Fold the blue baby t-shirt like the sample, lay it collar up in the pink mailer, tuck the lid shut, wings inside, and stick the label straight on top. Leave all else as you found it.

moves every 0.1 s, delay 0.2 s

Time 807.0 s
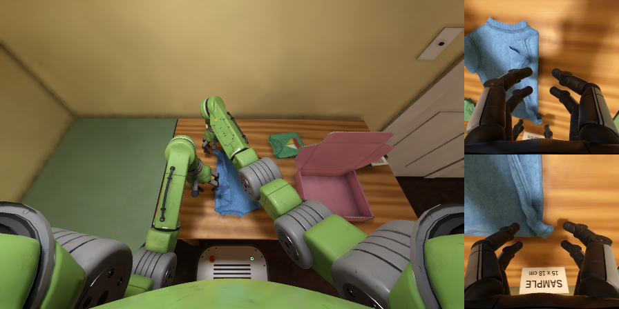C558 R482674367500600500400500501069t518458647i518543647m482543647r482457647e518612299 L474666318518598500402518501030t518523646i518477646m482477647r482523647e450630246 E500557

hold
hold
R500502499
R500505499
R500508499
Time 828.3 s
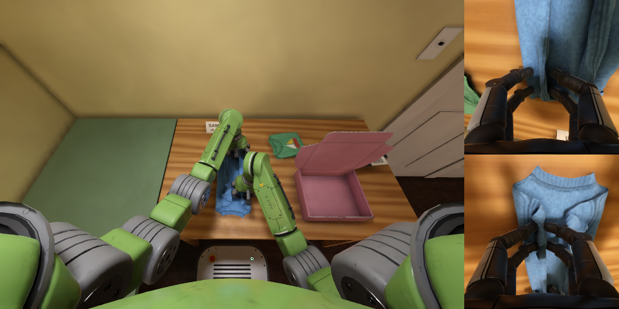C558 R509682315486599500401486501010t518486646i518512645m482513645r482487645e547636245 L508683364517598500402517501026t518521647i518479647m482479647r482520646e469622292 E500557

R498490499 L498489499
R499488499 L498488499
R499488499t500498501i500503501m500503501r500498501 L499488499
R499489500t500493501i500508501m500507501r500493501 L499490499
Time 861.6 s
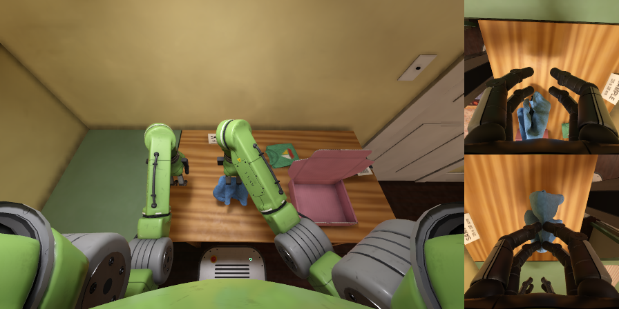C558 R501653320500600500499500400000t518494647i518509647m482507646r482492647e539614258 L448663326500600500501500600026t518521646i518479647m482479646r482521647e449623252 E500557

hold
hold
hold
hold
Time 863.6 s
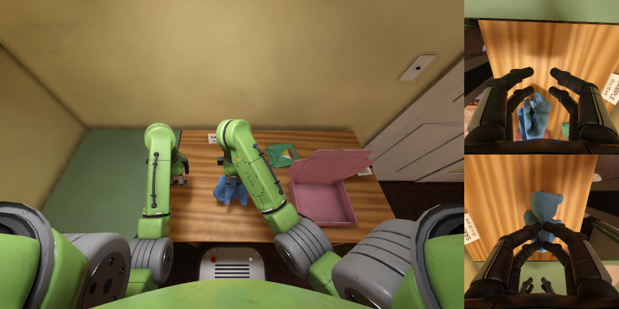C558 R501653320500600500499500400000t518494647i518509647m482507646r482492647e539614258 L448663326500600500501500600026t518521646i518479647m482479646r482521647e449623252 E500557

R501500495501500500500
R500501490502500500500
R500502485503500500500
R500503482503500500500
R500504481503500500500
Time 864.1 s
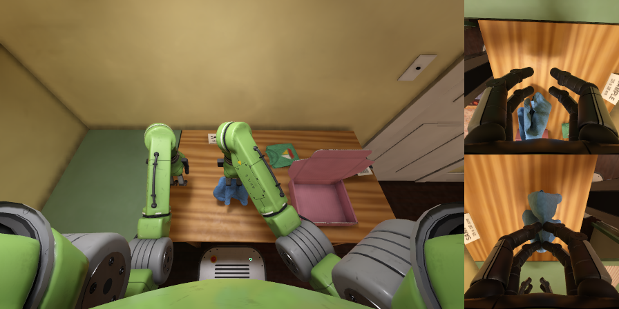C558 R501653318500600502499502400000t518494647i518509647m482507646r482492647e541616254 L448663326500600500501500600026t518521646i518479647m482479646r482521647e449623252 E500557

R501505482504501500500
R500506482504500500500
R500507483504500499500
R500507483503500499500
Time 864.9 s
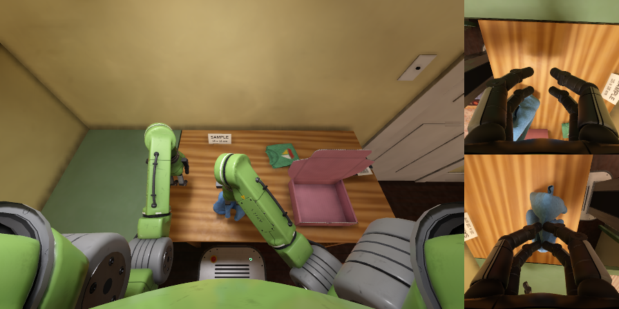C558 R500659304501599513499514401000t518494647i518509647m482507646r482492647e549623241 L448663326500600500501500600026t518521646i518479647m482479646r482521647e449623252 E500557

R501511481503500500500
R500511484502500500500
R500511488502500500500
R500512494
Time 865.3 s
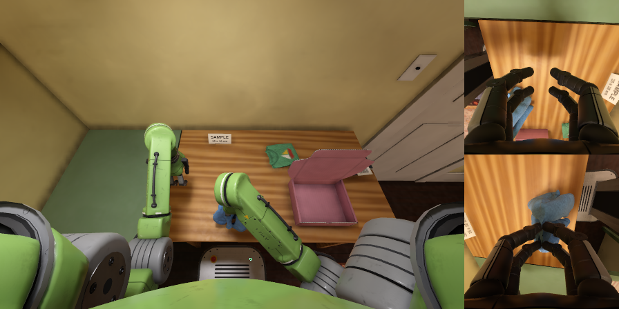C558 R500663295501598519499519402000t517494647i518508646m482507646r482492647e555627237 L448662326500600500501500600026t518521646i518479647m482479646r482521647e449623252 E500557

R500513501
R500513507499500501500i500460472
R500513511498500501500
R500514512498500500500
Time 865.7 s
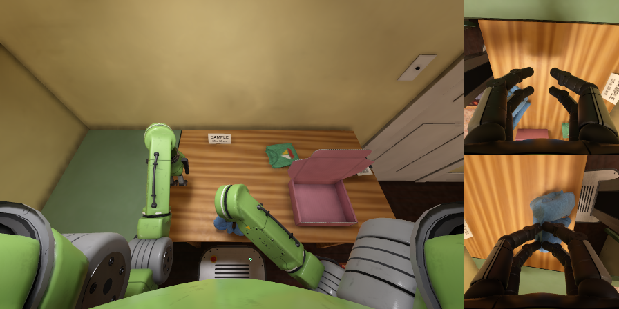C558 R500669296501598519499519402000t516494647i518508646m482507646r482492647e556629236 L448662326500600500501500600026t518521646i518479647m482479646r482521647e449623252 E500557

R500513513498500500500
R501512512498500500500
R500511512498500500500
R500512512
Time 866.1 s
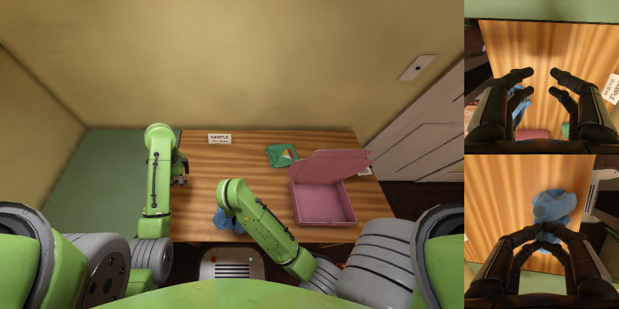C558 R500674301500599516499516401000t516494647i518508646m482507646r482492647e553631238 L448663326500600500501500600026t518521646i518479647m482479646r482521647e449623252 E500557

R500512512499500500500
R501511512498500500500
R501511512
R501511513499500501500
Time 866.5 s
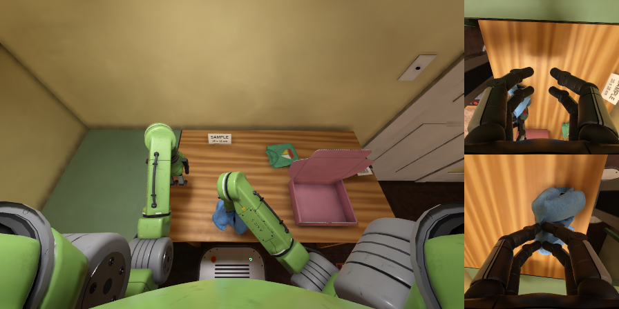C558 R500681307501599512499512401000t517494647i518508646m482507646r482492647e549633242 L448663326500600500501500600026t518521646i518479647m482479646r482521647e449623252 E500557

R500511512498500501500
R500510513498500500500
R501511513
R500511513499500500500
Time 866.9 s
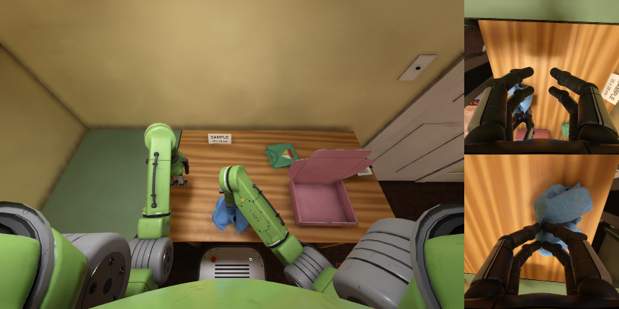C558 R500685312500600510499510400000t517494647i518508646m482507646r482492647e546634246 L448663326500600500501500600026t518521646i518479647m482479646r482521647e449623252 E500557

R500511512498500500500
R500511512
R501511512499500500500
R501510513499500500500
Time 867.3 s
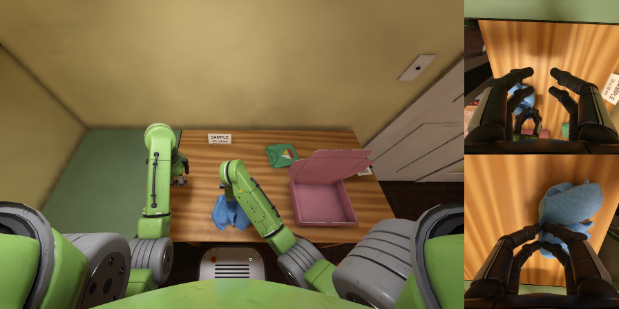C558 R500691318501600506499506400000t517494647i518508646m482507646r482492647e543635250 L448663326500600500501500600026t518521646i518479647m482479646r482521647e449623252 E500557

R501510513499500500500
R500511514499500501500
R500511513498500501500
R501510513
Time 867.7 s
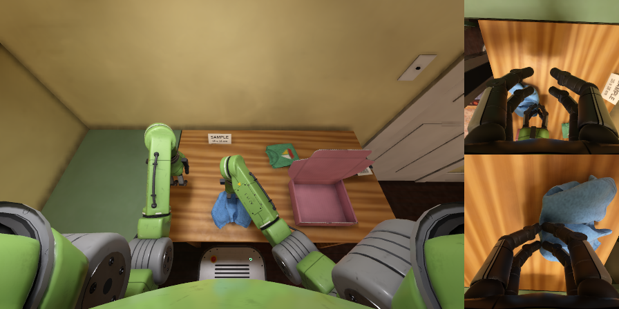C558 R501696325500600504499504400000t517494647i518508646m482507646r482492647e540636256 L448663326500600500501500600026t518521646i518479647m482479646r482521647e449623252 E500557

R501510513499500500500
R500510513499500500500
R500511512499500500500
R501512511499500500500
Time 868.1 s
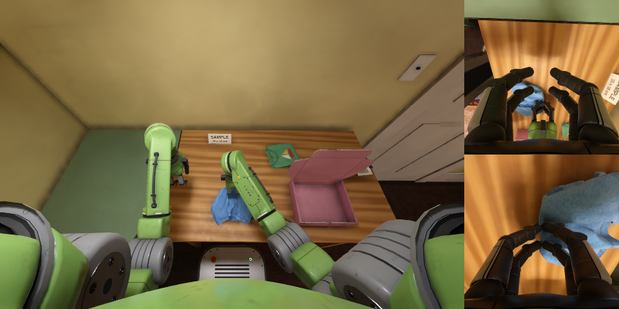C558 R501700330500600501499501400000t517494647i518508646m482507646r482492647e537635262 L448663326500600500501500600026t518521646i518479647m482479646r482521647e449623252 E500557

R500512509
R500510506
R501508504
hold
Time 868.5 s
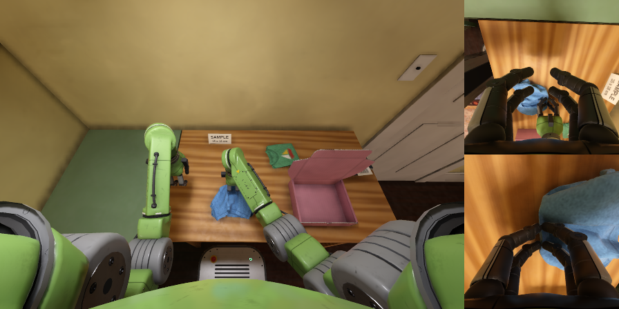C558 R501706335500600500499500400000t517494647i518508646m482507646r482492647e536635266 L448663326500600500501500600026t518521646i518479647m482479646r482521647e449623252 E500557

hold
hold
hold
hold
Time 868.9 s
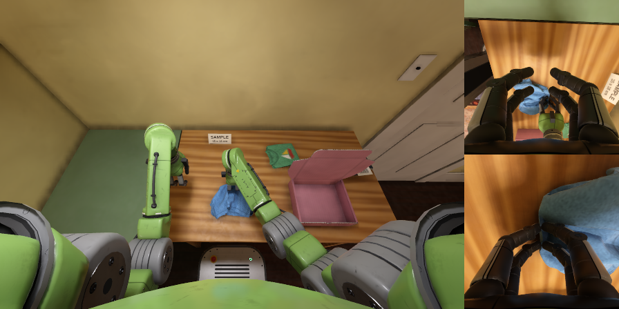C558 R501707335500600500499500400000t517494647i518508646m482507646r482492647e536636267 L448663326500600500501500600026t518521646i518479647m482479646r482521647e449623252 E500557

R500500500t502528482i500463475m500465476r500538473
R500500501t502514490i500478487m500480487r500523485
Rt502494498i500502498m500503498r500498497
R501499501t502484500i500515501m500515501r500485500
Rt501483500i500518502m500517502r500483500
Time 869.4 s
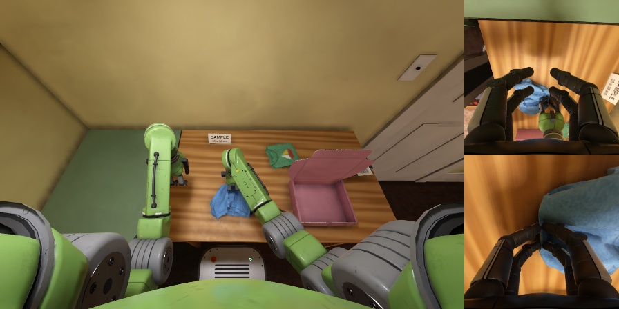C558 R501708336500600500499500400000t517493647i518507645m482508645r482492647e535636267 L448663326500600500501500600026t518521646i518479647m482479646r482521647e449623252 E500557

Ri500516502m500515502
R500500500t500496500i500507501m500506501r500494500
Ri500501500m500501500r500499500
hold
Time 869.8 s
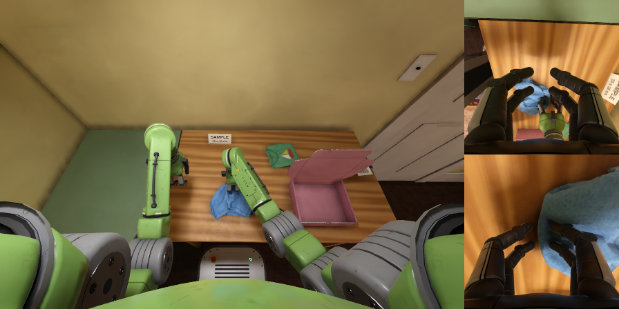C558 R501708336500600500499500400032t519476646i518524647m482524647r482476646e535635268 L448663326500600500501500600026t518521646i518479647m482479646r482521647e449623252 E500557

hold
hold
R501491500
R501483500 L500500499
R500476500 L500500498
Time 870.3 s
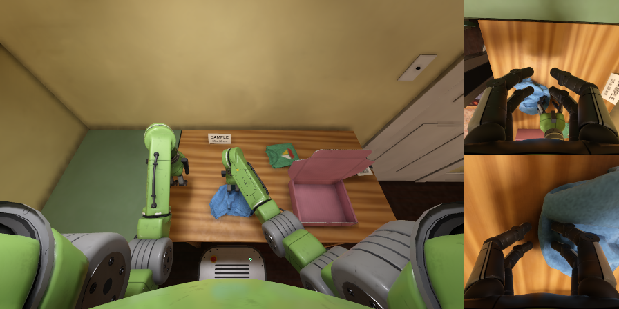C558 R501706336500600500499500400030t519477647i518523647m482524647r482477646e535635268 L448663326500600500501500600026t518521646i518479647m482479646r482521647e449623252 E500557

R501470500
R503468498e500494501 L501499497e500495498
R506470496 L503499496e500495498
R511470493 L505500495
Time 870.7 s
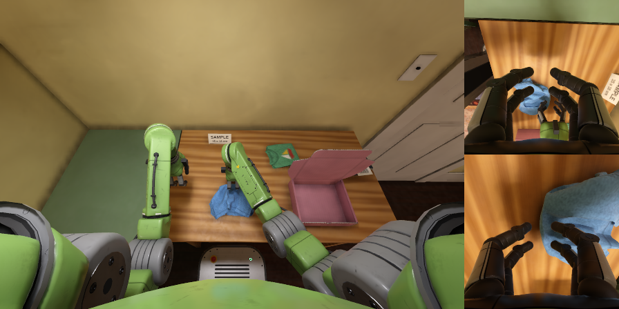C558 R501696337500600501499501400030t519477647i518523647m482524647r482477646e536633267 L448663326500600500501500600026t518521646i518479647m482479646r482521647e449622251 E500557

R517471490 L507500495
R521473488 L509499494
R524474487 L510499493
R525477487 L510499493
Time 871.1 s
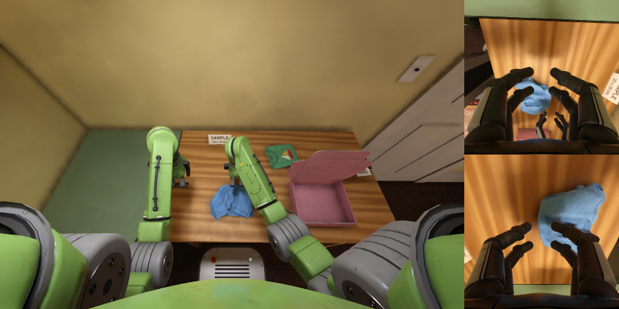C558 R507685334500600501499501400030t519477647i518523647m482524647r482477646e539632263 L450664324500600500501500600026t518521646i518479647m482479646r482521647e449623249 E500557

R525479486 L510499494
R524481486 L510500494
R523483486 L511501493
R524485485 L512501493
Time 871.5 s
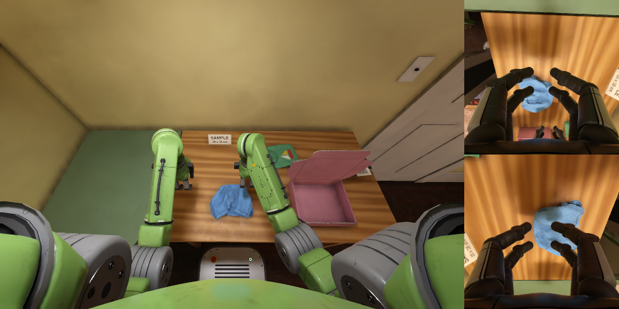C558 R517675328499600501499501400030t519477647i518523647m482524647r482477646e543629256 L454664322499600501501499600026t518521646i518479647m482479646r482521647e449623247 E500557

R526486483 L513500493
R528487482 L513500492
R527489482 L514501492
R522492484 L512501494
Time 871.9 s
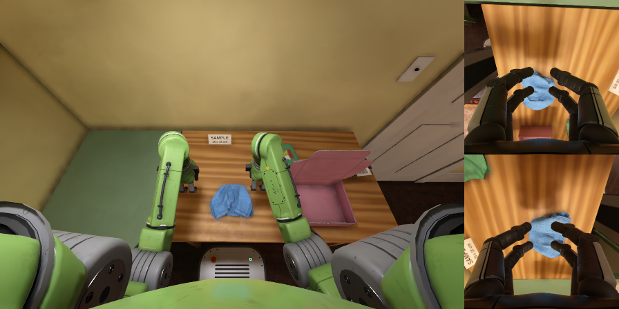C558 R528668321499600501499501400030t519477647i518523647m482524647r482477646e547626248 L460665319499600500501500600026t518521646i518479647m482479646r482521647e449622244 E500557

R516495488 L508501495
R509498494 L504500497
L501500499
hold
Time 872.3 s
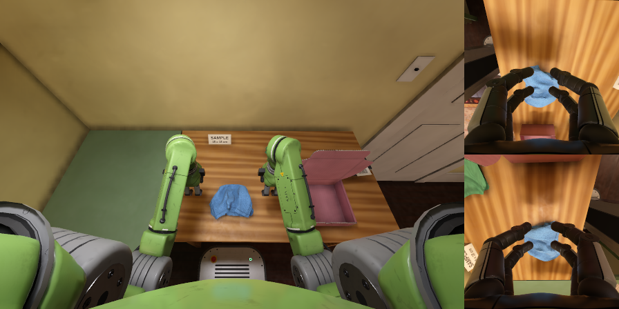C558 R536665316500600500499500400030t519477647i518523647m482524647r482477646e548624243 L464665317499600501501499600026t518521646i518479647m482479646r482521647e449622244 E500557

hold
R500500499 L500500499
R501504499e500501500 L500504499e501505501
R500511499e500507499 L500511499e501511501
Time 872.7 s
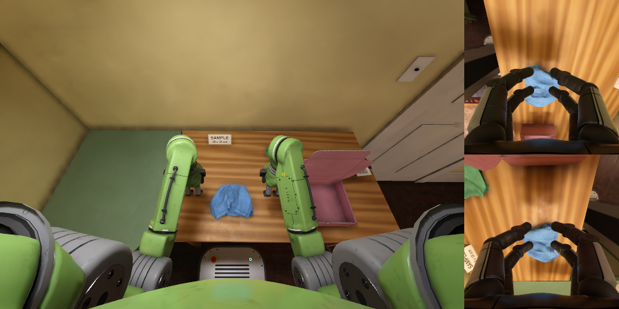C558 R536665316500600500499500400030t519477647i518523647m482524647r482477646e548624242 L464665317499600500501500600026t518521646i518479647m482479646r482521647e449622243 E500557

R500517499e500514499 L500517499e500515500
R500517499e500516499 L500517499e500516500
R500515499e500516500 L500515499e500515500
R500514499e500515500 L500514499e500515500
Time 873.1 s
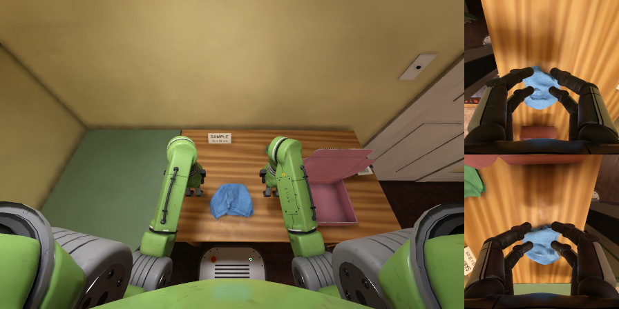C558 R536666316500600500499500400030t519477647i518523647m482524647r482477646e548624242 L464667317500600500501500600026t518521646i518479647m482479646r482521647e449624244 E500557

R500515499e500515500 L500515499e500515500
R500515499e500515500 L500515499e500515500
R500514499e500515500 L500513499e500514501
R500513499e500514500 L500513499e500514501
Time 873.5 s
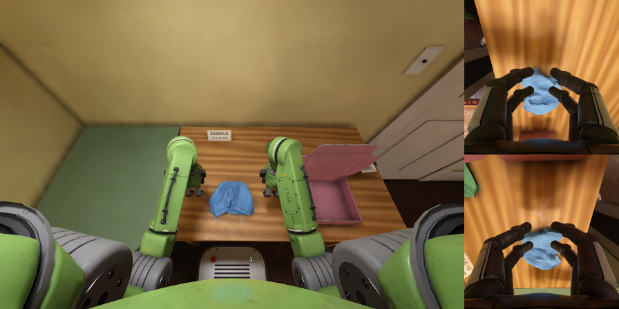C558 R536666316500600500499500400030t519477647i518523647m482524647r482477646e548624242 L464667317500600500501500600026t518521646i518479647m482479646r482521647e449624243 E500557

R500514499e500514500 L500514499e500514500
R500514499e500514500 L500514499e500514500
R500513499e500514500 L500513499e500514501
R500513499e500514501 L500513499e500514501
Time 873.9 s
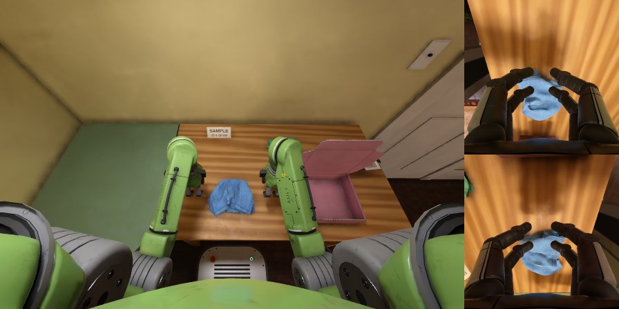C558 R536667316500600500499500400030t519477647i518523647m482524647r482477646e548623242 L464667317500600500501500600026t518521646i518479647m482479646r482521647e449623243 E500557

R500513499e500514500 L500513499e500514501
R500509499e499512501 L500510499e501512501
Re499507502 Le501507502
hold
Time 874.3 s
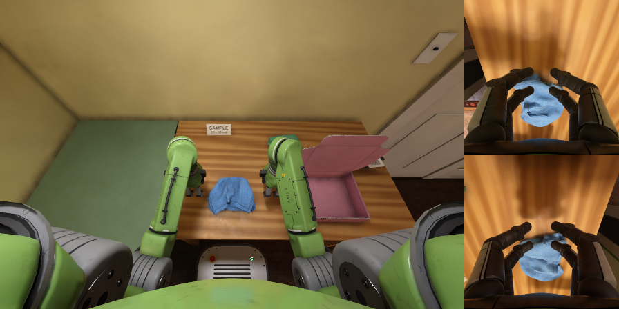C558 R536666316500600500499500400030t519477647i518523647m482524647r482477646e548623242 L464666316499600500501500600026t518521646i518479647m482479646r482521647e449623244 E500557

hold
hold
hold
R498501494502499501500t500497500i500503500m500502500r500497500 L502500494502501498500t500505500i500495500m500495500r500505500
R496501489505497503500 L504500489505503496500
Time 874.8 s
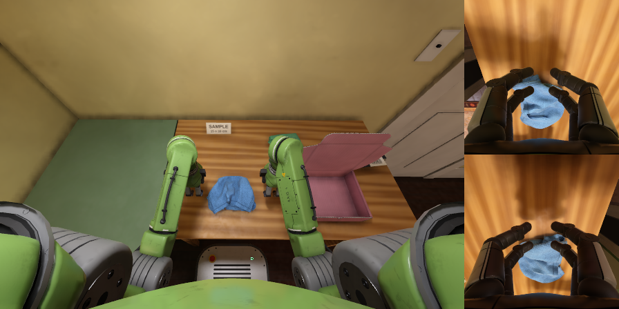C558 R536665316500600500499500400030t519477647i518523647m482524647r482477646e548623242 L464665317499600500501500600026t518521646i518479647m482479646r482521647e449623244 E500557

R493500482509495505500m500502500 L506500482508505494500
R490500478511493507500 L509500478510507493500
R488501477511493507500m500501500 L511500477512507493500i500499500
R488501480511493507500 L512500480511507493500
